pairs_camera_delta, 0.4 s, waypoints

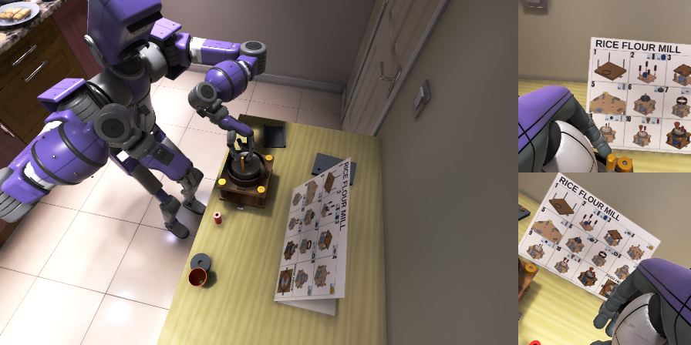R -199 23 731, -1 55 83, 94 29 -19, 14, tips 15 33 125, 21 61 125, 4 61 125, -13 61 122. L -52 -46 881, 6 94 34, -100 8 -5, 8, tips 15 -31 125, 16 -63 126, 6 -44 74, -10 -40 66. Base. Camera 1786, 1 -55 -83

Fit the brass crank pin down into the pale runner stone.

R: position x=+0 y=+0 z=+0 thumb thumb_x=+0 thumb_y=+0 thumb_z=+0 ring ring_x=+0 ring_y=+0 ring_z=+0 | L: position x=-1 y=-13 z=-22 rotation rx=+15.8 ry=-2.0 rz=+1.5 grip=-1 thumb thumb_x=+0 thumb_y=+0 thumb_z=+0 index index_x=+0 index_y=+0 index_z=+0 middle middle_x=+0 middle_y=+0 middle_z=+0 ring ring_x=+0 ring_y=+0 ring_z=+0 | base forward=+0 left=+0 turn_left=+0.0
